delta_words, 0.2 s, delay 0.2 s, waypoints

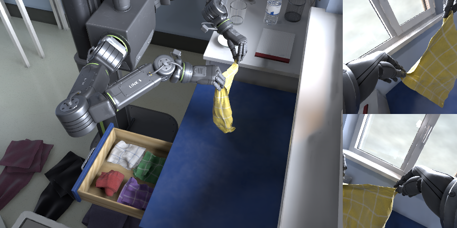R 139 776 783, 63 76 18, 77 -57 -27, 0, tips 11 39 104, 18 41 105, 2 38 106, -10 38 102, -24 39 92. L 220 842 955, 11 90 -42, -75 35 56, 0, tips 14 -38 105, 18 -46 107, 6 -40 106, -10 -38 102, -23 -40 92. Base. Camera 1217, -2 77 64, 100 3 0

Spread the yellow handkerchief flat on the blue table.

R left 23 down 50 away 9 tipaway 3 ccw 12 tipright 7 open 1t504520490i498488494m502495497l500501500 L left 34 up 6 away 32 tipaway 11 ccw 6 tipright 2t501475490i498518492m498508496l501499500 B500500500
